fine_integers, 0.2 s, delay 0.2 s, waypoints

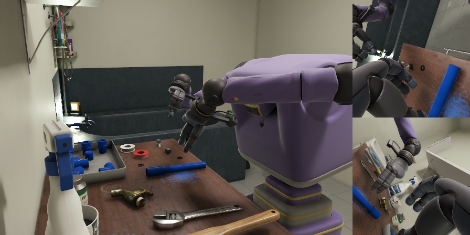R 582 -10 973, 56 38 -73, 17 81 56, 42, tips 17 11 105, 26 69 107, 7 69 107. L 605 162 907, 43 -9 -90, 26 96 3, 39, tips 17 -13 106, 26 -67 106, 7 -67 106. Camera 910 862 1172, -36 -91 -23, -93 37 0
58204,-964,97313,4499,24787,6959,4231,1685,1107,10547,2632,6898,10680,718,6898,10680,60540,16192,90667,3674,26631,-411,3907,1682,-1281,10568,2632,-6748,10632,718,-6748,10632

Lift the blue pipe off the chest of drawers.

58521,12,97560,2585,24307,6043,4221,1700,1133,10548,2632,6887,10660,718,6887,10660,60932,15994,89245,303,26637,-1930,3905,1701,-1291,10571,2632,-6816,10709,718,-6818,10709
